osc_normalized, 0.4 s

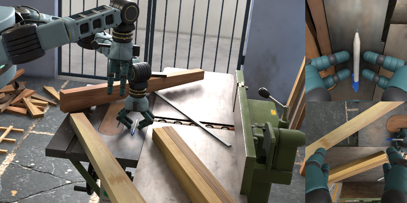R 529 -142 264, 0 0 -100, 0 100 0, 112, tips 19 -66 131, 19 66 131, -19 66 131, -19 -66 131. L 554 111 -8, 0 0 -100, 100 0 0, 21, tips 19 19 109, 19 -18 109, -19 -19 109, -19 19 109. Camera 744 -1552 818, -7 92 -39, 99 11 8

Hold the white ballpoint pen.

[0.000, 0.000, 0.000, 0.000, 0.000, 0.000, -1.00, 0.000, 0.000, 0.000, 0.000, 0.000, 0.000, 0.000, 0.000, 0.000, 0.000, 0.000, 0.000, 0.000, 0.000, 0.000, 0.000, 0.000, 0.000, 0.78, 0.000, -0.027, -0.002, 0.000, 0.033, -0.001, 0.000, 0.033, 0.000, 0.000, -0.027, -0.002]
